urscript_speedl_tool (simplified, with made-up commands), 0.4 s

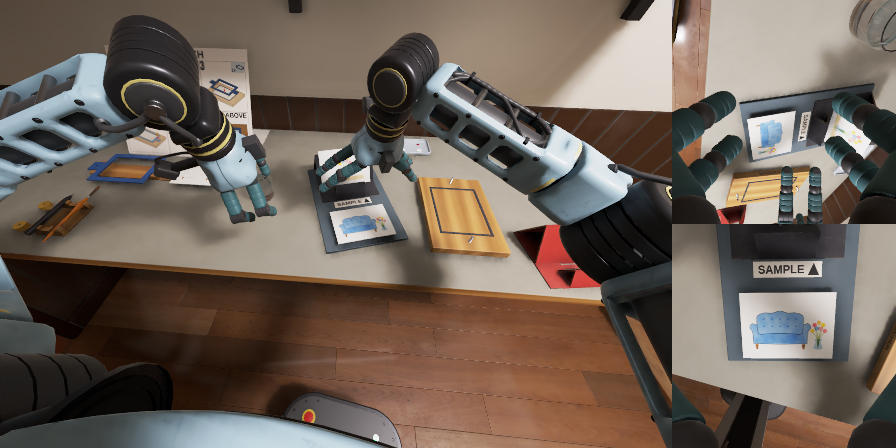R 62 319 392, -9 96 28, 98 3 22, 112, tips 19 -94 113, 19 95 113, -19 92 115, -19 -94 113. L -132 288 311, 12 94 33, -24 -29 93, 64, tips 19 40 124, 19 -40 123, -19 -40 124, -19 40 123. Base. Head 13 50. Camera 469, 0 76 65, 100 0 0

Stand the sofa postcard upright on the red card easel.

right: speedl(in_tool([0.000, 0.002, 0.001, 0.00, 0.00, 0.00]), a=5)
right: rq_move(0)
right: set_thumb([0.000, 0.000, 0.000])
right: set_index([0.000, 0.000, 0.000])
right: set_middle([0.000, 0.000, 0.000])
right: set_ring([0.000, 0.000, 0.000])
left: speedl(in_tool([-0.002, 0.001, 0.001, 0.00, 0.00, 0.00]), a=5)
left: rq_move(110)
left: set_thumb([0.000, 0.000, 0.000])
left: set_index([0.000, 0.000, 0.000])
left: set_middle([0.000, 0.000, 0.000])
left: set_ring([0.000, 0.000, 0.000])
set_base([0.000, -0.001, -0.002])
set_head([0.00, 0.00])
